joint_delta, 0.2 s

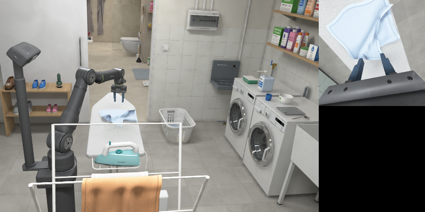R joints -57 43 54 0 82 -20, 383 553 1048, 2 2 -100, 97 -24 1, 50. Camera 296 -1569 1928, 17 90 -39, 98 -16 7

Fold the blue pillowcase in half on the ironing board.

R495459550501504424500
